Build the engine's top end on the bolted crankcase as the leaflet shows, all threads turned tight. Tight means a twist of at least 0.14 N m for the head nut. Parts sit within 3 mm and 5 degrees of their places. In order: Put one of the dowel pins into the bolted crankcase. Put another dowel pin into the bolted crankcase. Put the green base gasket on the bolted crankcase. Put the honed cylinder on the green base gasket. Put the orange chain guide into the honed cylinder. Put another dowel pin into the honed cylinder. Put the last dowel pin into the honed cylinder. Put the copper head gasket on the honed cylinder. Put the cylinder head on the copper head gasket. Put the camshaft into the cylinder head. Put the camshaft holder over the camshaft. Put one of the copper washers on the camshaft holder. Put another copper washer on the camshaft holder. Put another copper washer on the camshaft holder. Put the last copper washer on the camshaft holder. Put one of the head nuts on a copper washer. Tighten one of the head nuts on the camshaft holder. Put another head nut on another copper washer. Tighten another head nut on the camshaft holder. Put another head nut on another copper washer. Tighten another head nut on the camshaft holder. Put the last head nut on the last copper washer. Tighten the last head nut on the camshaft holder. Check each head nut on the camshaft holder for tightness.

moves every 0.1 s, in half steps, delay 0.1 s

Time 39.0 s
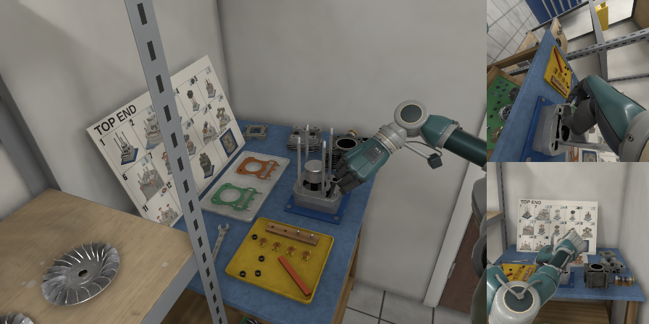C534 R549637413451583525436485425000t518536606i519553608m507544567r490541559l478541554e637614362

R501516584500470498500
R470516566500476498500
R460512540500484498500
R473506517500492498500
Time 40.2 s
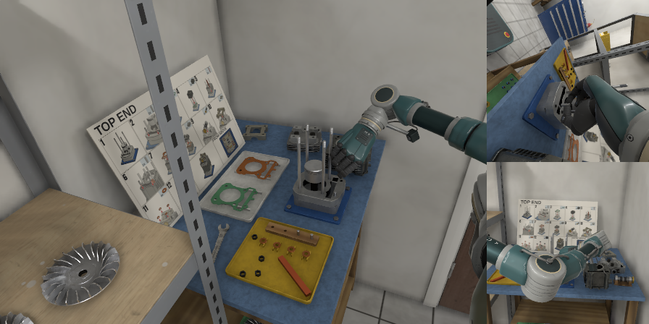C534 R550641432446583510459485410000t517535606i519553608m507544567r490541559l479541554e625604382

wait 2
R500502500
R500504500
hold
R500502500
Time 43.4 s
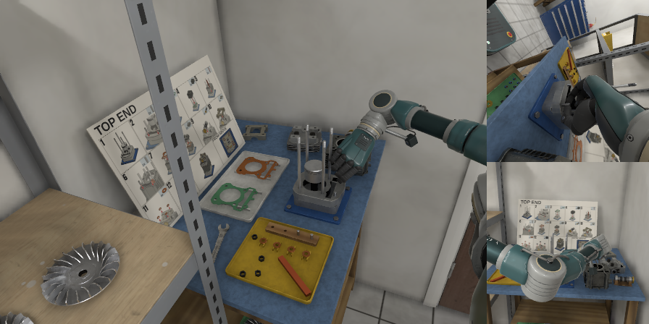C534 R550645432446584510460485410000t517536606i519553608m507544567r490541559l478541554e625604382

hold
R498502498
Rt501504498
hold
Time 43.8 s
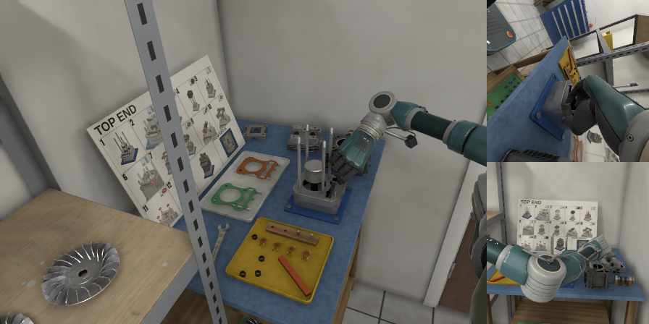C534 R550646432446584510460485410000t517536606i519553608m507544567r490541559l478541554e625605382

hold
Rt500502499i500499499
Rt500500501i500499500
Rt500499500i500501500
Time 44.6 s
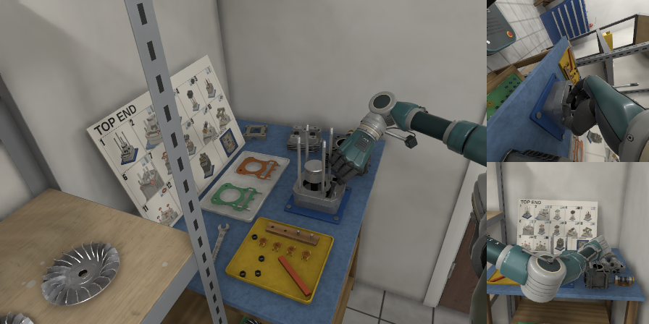C534 R550646432446584510460485410001t517534606i519556608m507544567r490541559l478541554e625605382

Rt500498500m500500505r500500503l501498503
Rm499500506r500500503l500498504
R498500498r499500503l500498505
R500492498
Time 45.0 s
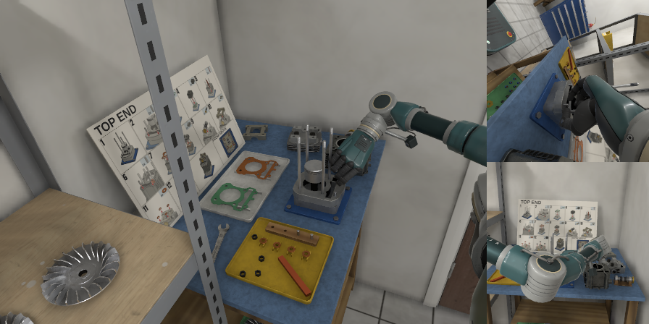C534 R550646432446584510460485410008t517531606i518563608m506543572r490541563l479539557e625605382

R503476496m500500501r500500502l500500504
R505468495l500500503
R505472493500500500500m500500501r500499501l500500501
R503482494r500499501l500500499
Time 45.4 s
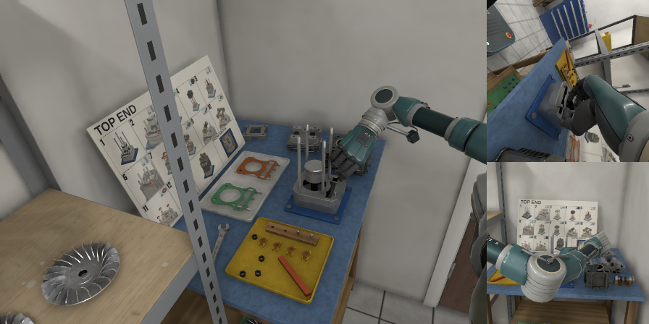C534 R551642432446584510460485410007t517531606i518563608m506543573r490541565l479539561e625604382

R503490496
hold
Rl501500499
hold
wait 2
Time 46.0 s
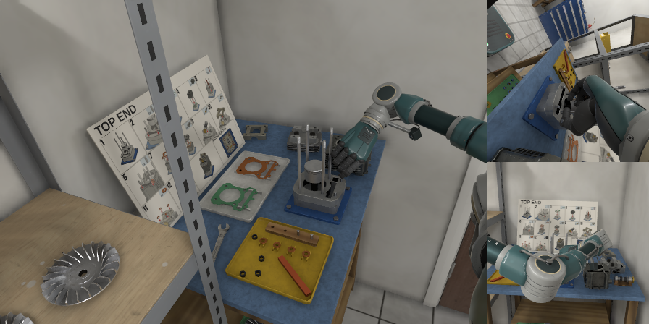C534 R551639431446584510460485410007t517531606i518563608m506543574r490540566l479539560e626604381

Re499490504
Re498484502
hold
Re496482501
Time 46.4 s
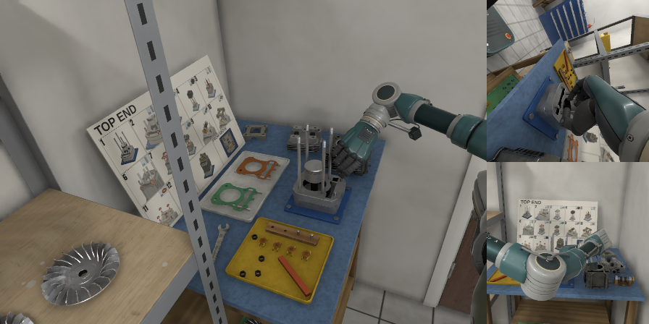C534 R551639431446584510460485410007t517531606i518563608m506543574r490540566l479539560e626603382

Re496476501
Re494472501
R501502496e494472501
Re494470501
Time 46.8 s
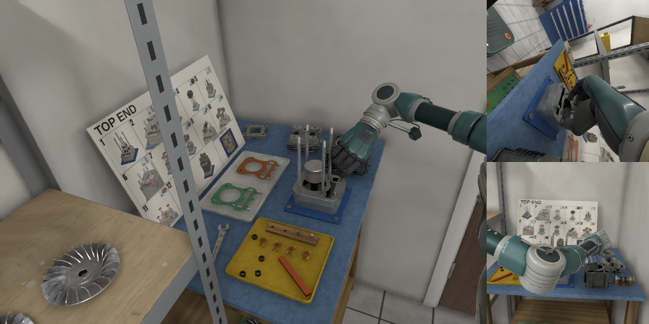C534 R551639431446584510460485410007t517531606i518563608m506543574r490540566l479539560e625598381

Re492470501
Re490470500
Re489470502
Re489472502
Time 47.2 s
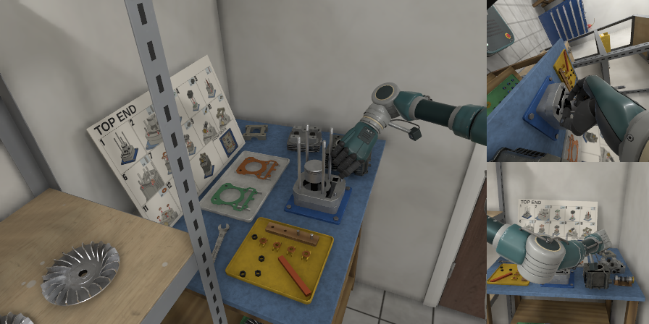C534 R551640431446584510460485410007t517531606i518563608m506543574r490540566l479539560e624592381

Re487474502
R501498496e487474502
Re486474501
R503496496e484472501
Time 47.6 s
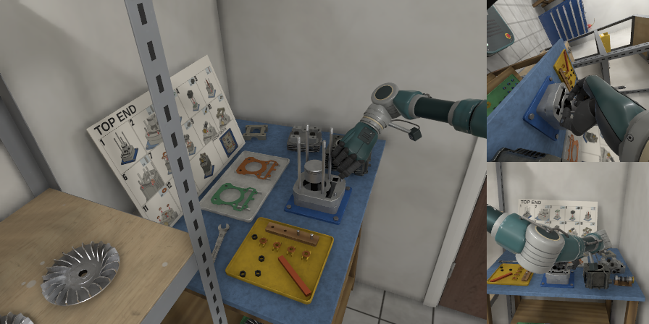C534 R551640431446584510460485410007t517531606i518563608m506543574r490540566l479539560e622586381

Re485476503
Re487482504
Re487488502
hold
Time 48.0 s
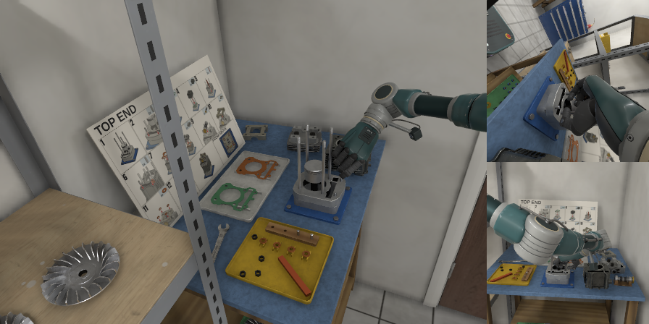C534 R551640431446584510460485410007t517531606i518563608m506543574r490540566l479539560e620581381

hold
Re493496503
hold
hold
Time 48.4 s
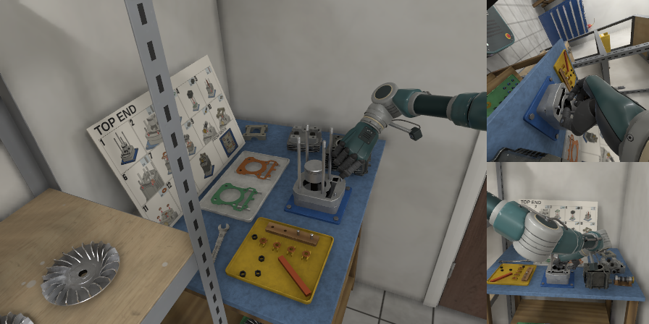C534 R551639431446584510460485410007t517531606i518563608m506543574r490540566l479539560e619580381

hold
hold
Re492512499
Re482536489
Re471554481
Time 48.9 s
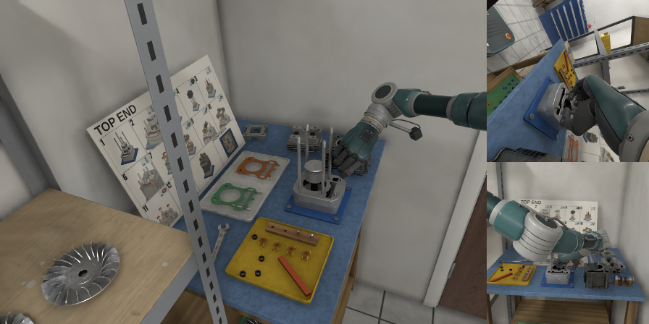C534 R551640431446584510460485410007t517531606i518563608m506543574r490540566l479539560e619580380

R498498498e461558479
Re454556482
Re448550483
Re446546486
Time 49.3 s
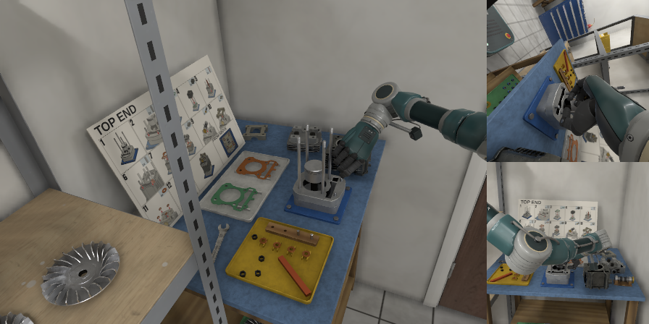C534 R551639431446583510460485410007t517531606i518563608m506543574r490540566l479539560e612592375

Re441540490
Re441534491
Re458518497
hold
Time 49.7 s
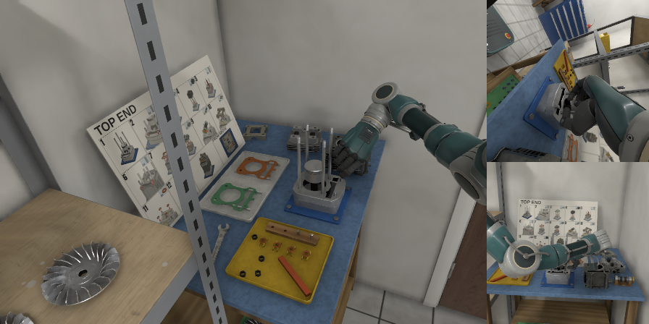C534 R551639431446583510460485410007t517531606i518563608m506543574r490540566l479539560e600601372

hold
R503492496500502500500i500501500
R507474493498508498500t500496500i499504500e523494496
R514450488499514494500e550486491
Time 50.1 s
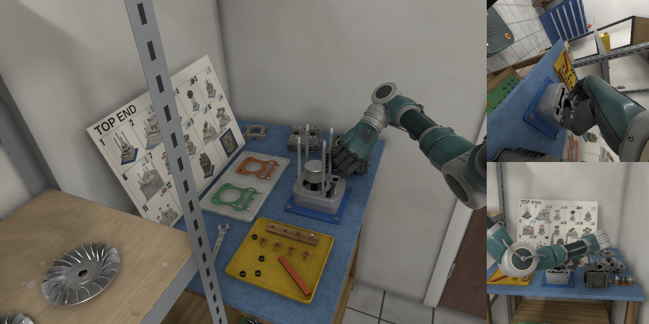C534 R551639431446584510459485410008t517531606i518563608m506543574r490540566l479539560e598603371

R521420483499524492500e580474486
R526396480497532491500e598458485
R520384479494534491500e595446492
R509382481494534491500e563456499
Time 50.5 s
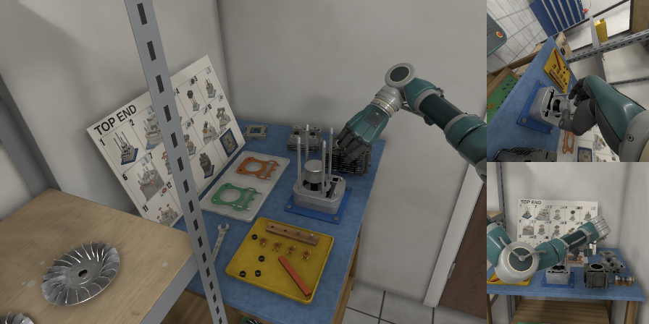C534 R556624429454587518444487418013t517527606i517567608m506543574r490540566l479539560e614598368

R490384486494534491500e527470507
R471392493492534490500
R437422503492534490500
R406456514492536490500
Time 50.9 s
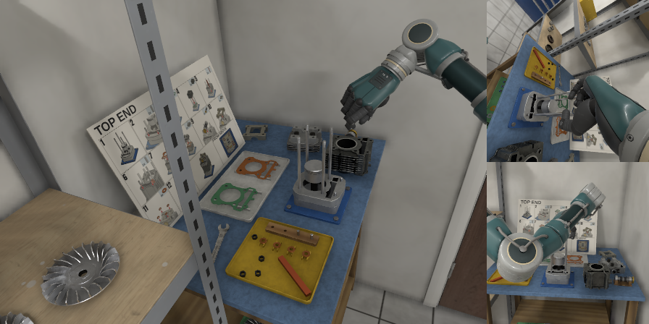C534 R555600426466591523425488436013t517527606i517567608m506543574r490540566l479539560e622590369

R391496521491536492500e459488546
R388524525491536494500e452494540
R392542525491534494500e453496534
R398552525491534494500
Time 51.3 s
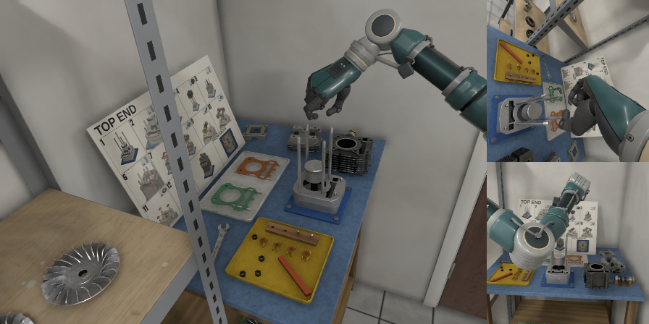C534 R534597431478595523410489458013t517527606i517567608m506543574r490540566l479539560e615586378

R402560525491536494500
R404564526492536497500
R406566526492536497500
R406570524490536498500
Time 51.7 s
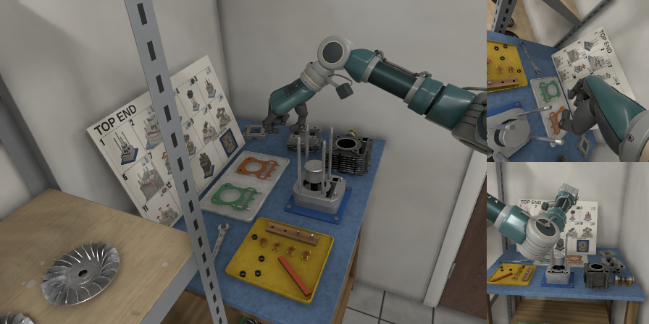C534 R513609436488597520402492483013t517527606i517567608m506543574r490540566l479539560e604585385

R408572524490534498500
R410574525490534498500e400536492
R414576525490536500500
R415578523490536500500
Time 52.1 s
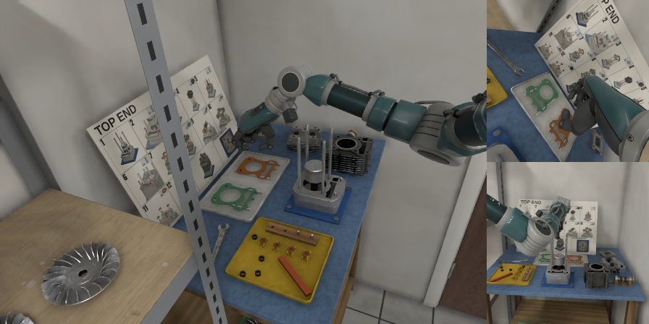C534 R494624442495599513401494510013t517527606i517567608m506543574r490540566l479539560e584591387

R417580522490534500500
R421580521492534501500
R436572515494528501500
R456558508496522501500
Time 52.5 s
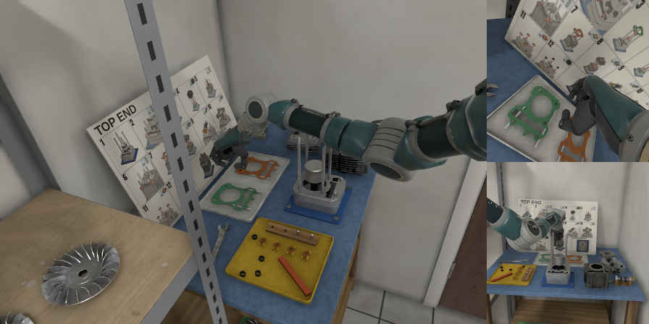C534 R476640448497600504407496535013t517527606i517567608m506543574r490540566l479539560e562593384

R477536504498514502500
R492518499
hold
R501502494
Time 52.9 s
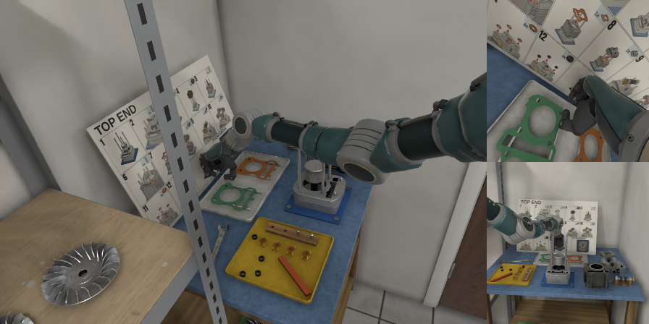C534 R469649450496600502411496545013t517527606i517567608m506543574r490540566l479539560e552592382

hold
hold
hold
hold
R503496496
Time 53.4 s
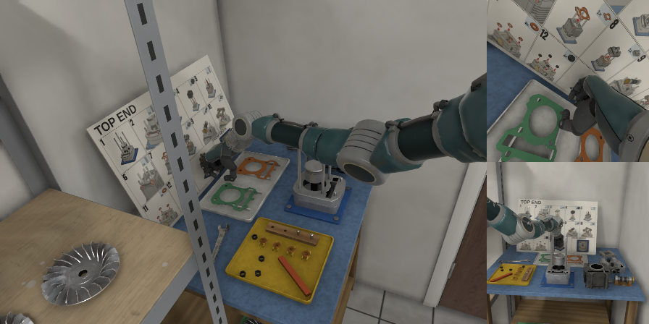C534 R469649449496600502411496545013t517527606i517567608m506543574r490540566l479539560e552592382

R503496494
hold
hold
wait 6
R495514483500502500500
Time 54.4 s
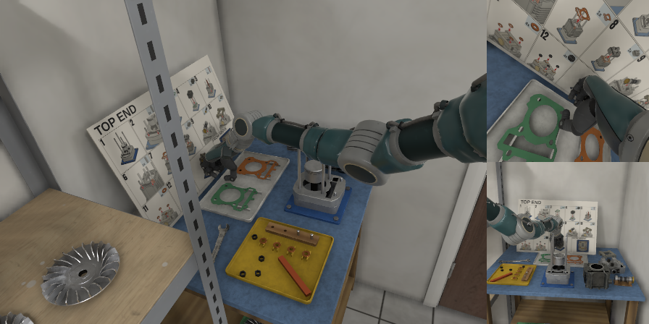C534 R469649449496600502411496545013t517527606i517567608m506543574r490540566l479539560e552592382

R489530470500504500500
R488530467
R492518478
R498512487
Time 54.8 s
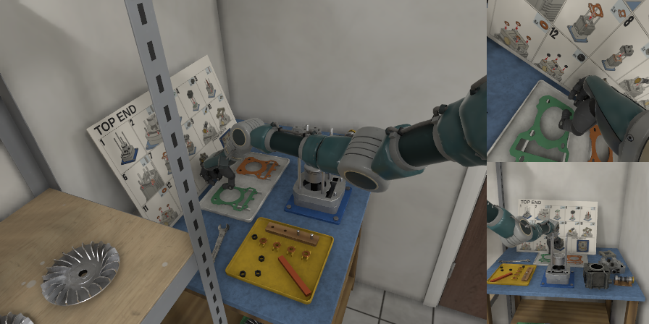C534 R467654445497600502412496547013t517527606i517567608m506543574r490540566l479539560e552595379

R501510494500502500500
R503512496
R501512496
R500508498
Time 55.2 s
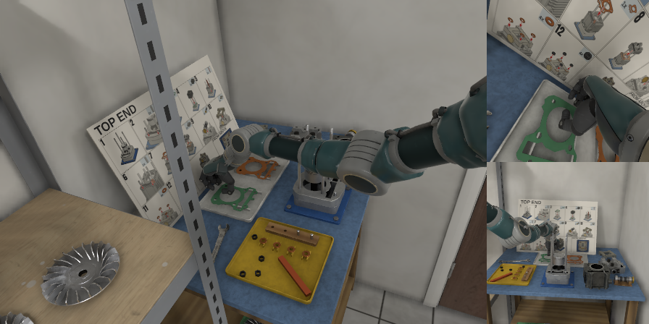C534 R467657444497600502412496548013t517527606i517567608m506543574r490540566l479539560e551595378

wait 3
R503498496
R503500496
hold
hold
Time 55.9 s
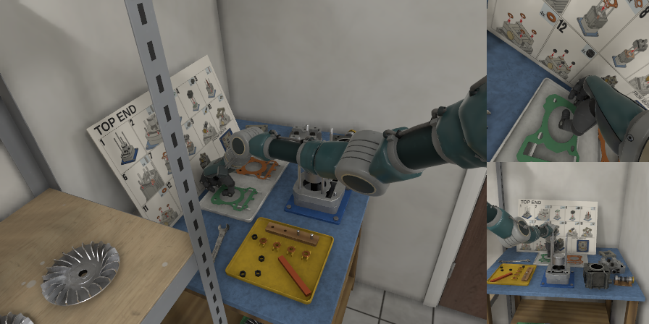C534 R467659444497600502412496548013t517527606i517567608m506543574r490540566l479539560e550595378

Rt500503500i500497500
Rt501505500i501495500
Ri501495500
Rt500503500i500495500
Ri500495500
Rt500501500i501495500
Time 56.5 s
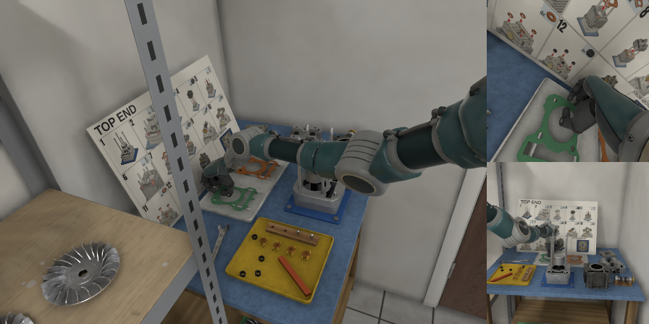C534 R467659444497600502412496548006t518532607i518562608m506543574r490540566l479539560e550595378

Rt500502500i501494500
Rt500503500i501494500
Rt500501499i500499499
Rt500502498i500498497m500500497r500500497l500500498
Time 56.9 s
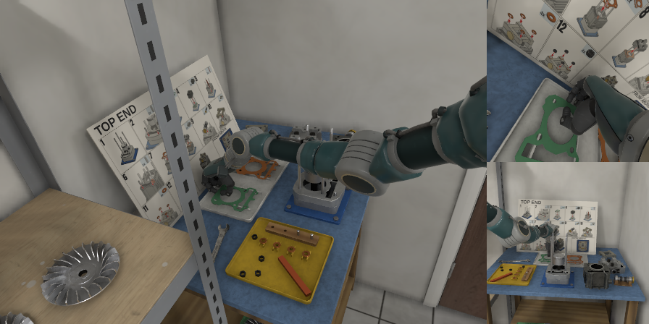C534 R467659444496600502412496548003t517533607i519558609m506543574r490540566l479539560e550595378

hold
R501492496t501504499i501496499m500500497r500500497l501500497
R501484496m500500497r500500497l501500497
R501480496
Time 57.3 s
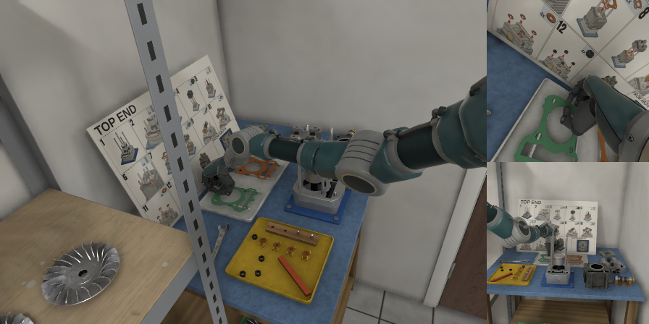C534 R467658444497600502412496548001t517534606i519557607m506543571r490540563l479539558e550595378

R500476498m500500497r500501498l500501498
R502468498
R502454498
R505434497m500501498r500501498l500501499
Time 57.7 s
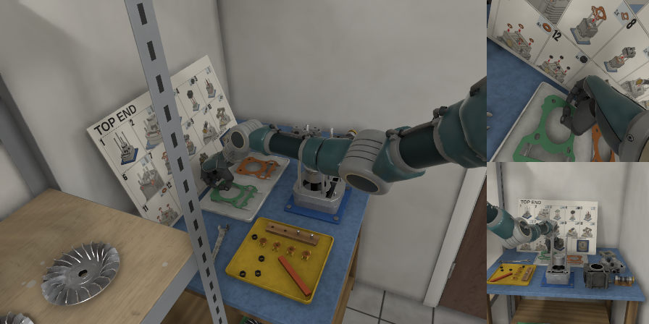C534 R467652444497600502412496548001t518534607i519556608m506543568r490541560l479540555e552595379

R507416497
R512408500
R516408499
R522410500
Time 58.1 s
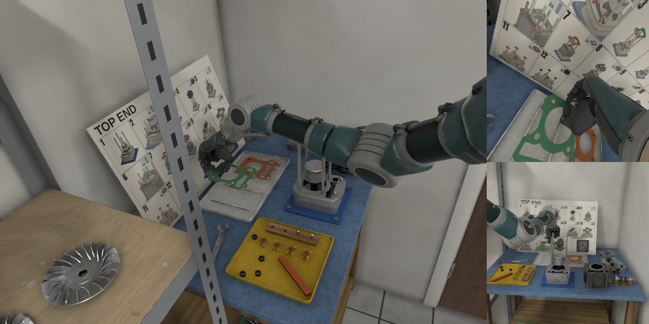C534 R469635444497600502412496548001t518534607i519556608m506544566r490541559l479540554e557594382

R526412501
R534416502
R542420503
R550424503
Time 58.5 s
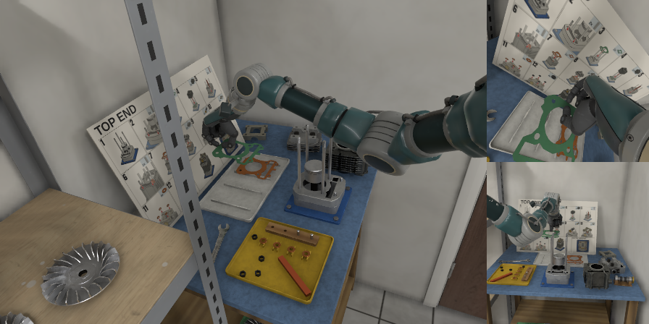C534 R475617445497600502412496547001t518534607i519556608m506544566r490541559l479540554e563591386

R558430504
R568440506
R574448507
R580458506
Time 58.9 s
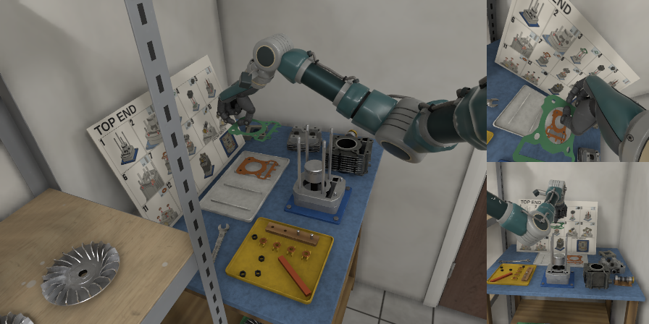C534 R488603447496600502412496547001t518534607i519556608m506544566r490541559l479540554e572587390

R584468507498498500500
R586478507
R588486507
R588494507
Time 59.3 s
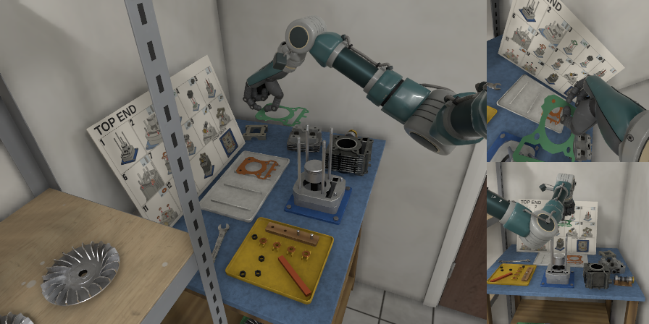C534 R506598449496600502412496547001t518534607i519556608m506544566r490541559l479540554e586585391

R590500508
R588508507
R586512507
R572514507
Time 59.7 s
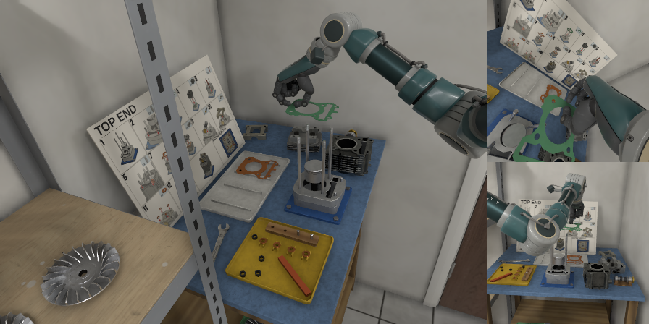C534 R525598451496600502412496547001t518534607i519556608m506544566r490541559l479540554e599585387

R554512504
R532508502
R514504499
hold
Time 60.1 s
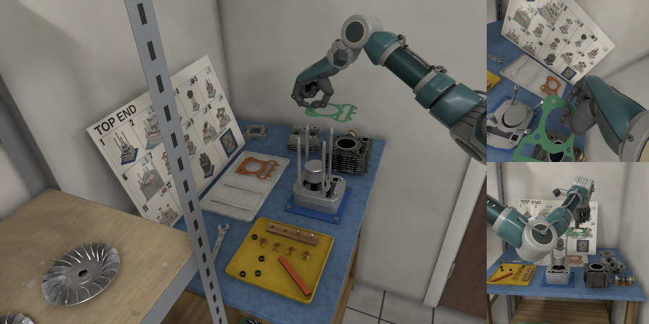C534 R535601453496600502412496547001t518534607i519556608m506544566r490541559l479540554e604588383

hold
hold
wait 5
R490502478502500500500
R479506460
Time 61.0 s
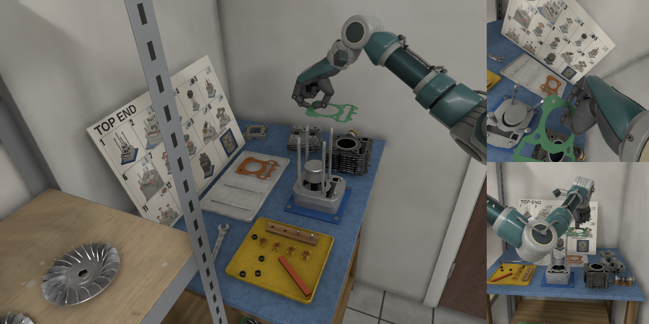C534 R535601453497600502412496547001t518534607i519556608m506544566r490541559l479540554e605588383

R474508451502500498500
R474508453502500498500
R474510453
R475510455502500500500e493520483
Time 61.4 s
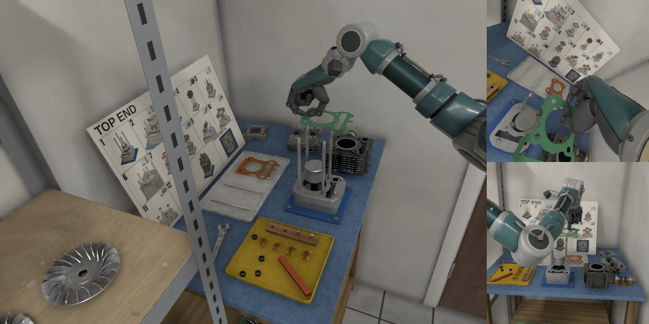C534 R531603445497600503412496547001t518534607i519556608m506544566r490541559l479540554e605591380

R480506464
R486504473
R494506487
R499508494
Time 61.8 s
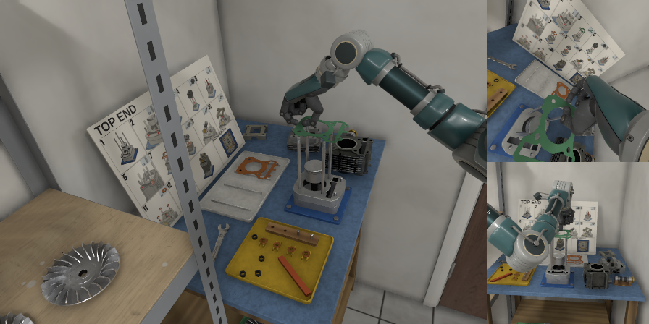C534 R526605437497600504412495547001t518534607i519556608m506544566r490541559l479540554e604595377

R500508498
R502506498
R503506496
R501508496
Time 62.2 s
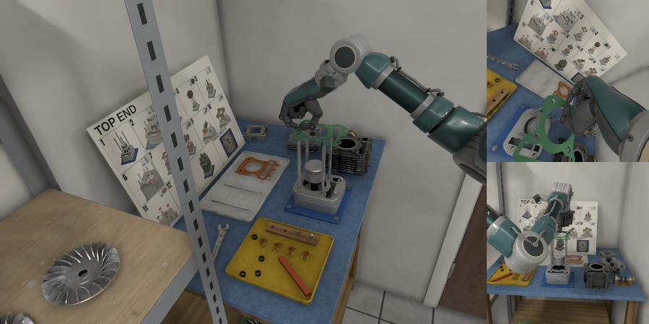C534 R526607437497600504412496547001t518534607i519556608m506544566r490541559l479540554e604595376

R501508496
R500508498
R500508498
R501508496
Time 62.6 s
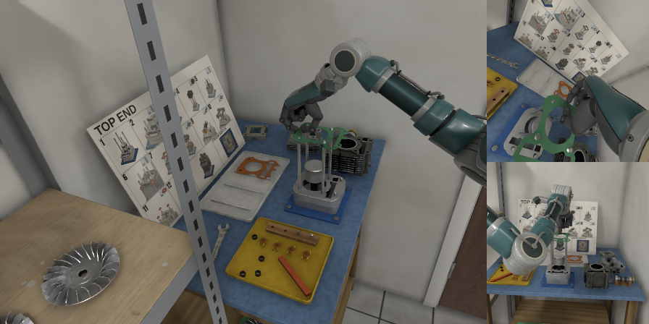C534 R526609437497600504412496547001t518534607i519556608m506544566r490541559l479540554e605596375

hold
R500502498
hold
hold
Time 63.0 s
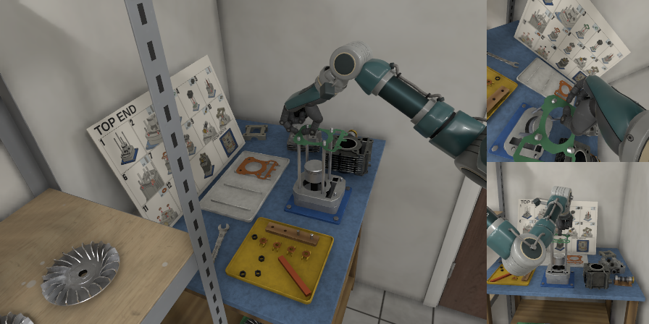C534 R526610437497600504412496547001t518534607i519556608m506544566r490541559l479540554e605597375

hold
hold
hold
R500498498
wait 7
Rt501502499i500499499
Rt500501500i500499500
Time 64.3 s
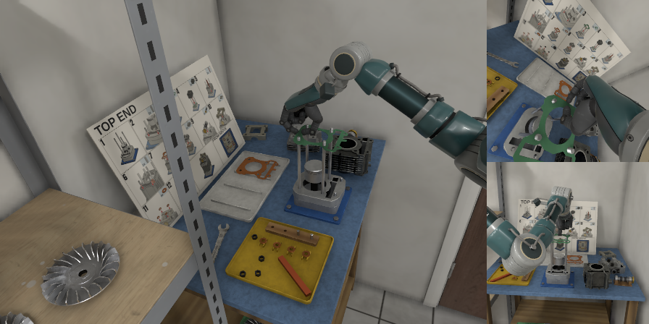C534 R526610437497600504412495547002t518534607i519556608m506544566r490541559l479540554e605597375

Rt500499500i500501500
Rt500498500i500502500
Rt500497501i500503500
Rt500496501i500504500
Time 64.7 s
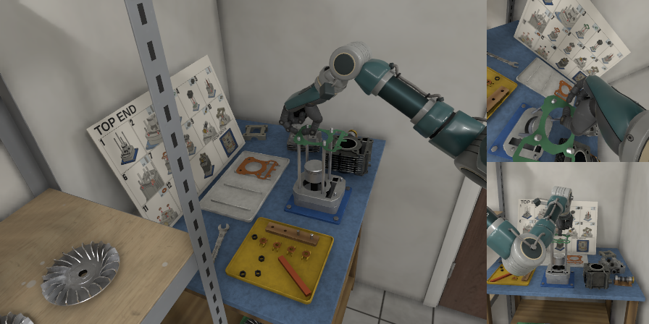C534 R525610437497600504412495547004t518533607i519558608m506544566r490541559l479540554e605597375

Rt499492500i499509500m500500503r500500502l500500502
Rt499491499i498510500m500499505r500499505
Rt499495499m500500506l500500503
Rm500500505r500499504
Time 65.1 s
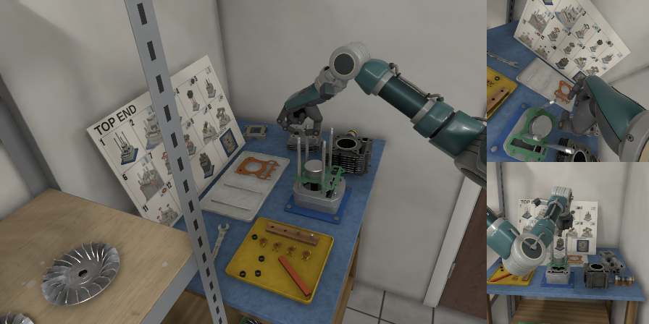C534 R526610437497600504412495547017t517524607i518567608m506544570r491541562l478540556e605597375

Rt500501500l500500502
Ri500501499r500500502
R500492498m500500501
R501482496l501499502
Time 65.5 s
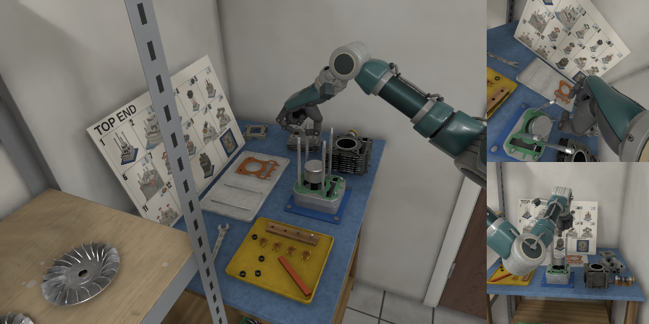C534 R526610437497600504412496547018t517524607i517569608m506544573r491540565l478540558e605597375

R501478496
R500484498l500499501
R502492498
hold
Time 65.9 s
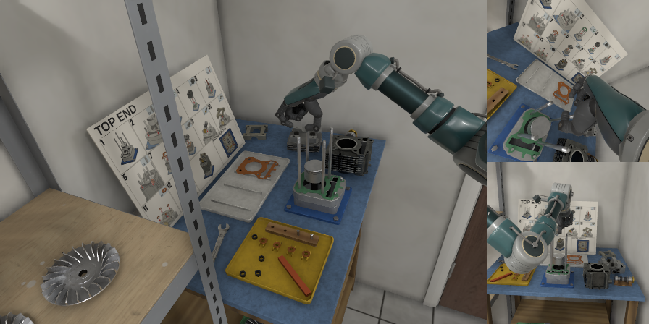C534 R525607437497600504412495547018t517524607i517570607m506544574r491540566l479539560e604595376

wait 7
Ri500500501
Rt501496506i499506509m500500508
Rt501485516i501519517m499508529
Rt501474517i503530515m499534546
Rt498470510i504527507m500557541
